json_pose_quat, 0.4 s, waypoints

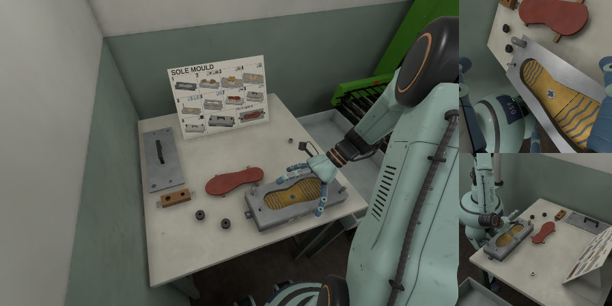R 302 -120 939, -1 70 -71, 0 -71 -70, 142, tips 0 -103 131, 90 52 133, -90 52 133. Base. Head -19 50. Camera 46 185 1526, 61 -21 -76, -32 -95 0
{"arm": {"position": [0.302, -0.120, 0.939], "rotation": [0.378, -0.926, -0.001, 0.003], "gripper": 0.142, "thumb": [0.000, -0.103, 0.131], "index": [0.090, 0.052, 0.133], "middle": [-0.090, 0.052, 0.133]}, "base": [0.000, 0.000, 0.000], "head": [-0.325, 0.869]}

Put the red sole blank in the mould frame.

{"arm": {"position": [0.302, -0.120, 0.959], "rotation": [0.379, -0.925, -0.002, 0.003], "index": [0.090, 0.052, 0.132], "middle": [-0.090, 0.052, 0.132]}}
